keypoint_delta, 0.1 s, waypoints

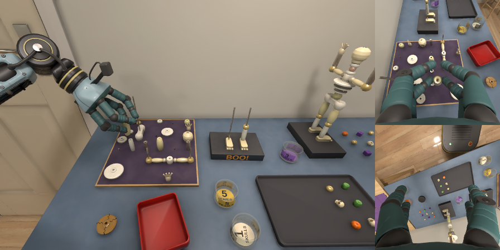R 375 104 127, 0 100 0, -94 0 34, 112, tips 19 -66 131, 19 66 131, -19 66 131, -19 -66 131. L -151 273 375, 69 72 -4, -6 -1 -100, 7, tips 19 13 129, 19 -10 129, -19 -16 131, -19 16 131. Base. Head 20 37. Camera 402, 0 61 80, 100 0 0

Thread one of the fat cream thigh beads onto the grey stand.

R500500500501500500501500500i500500500m500500500r500500500 L541482489501500495503499504t500500500i500500500m500505498r500495498 B500500500 E495501
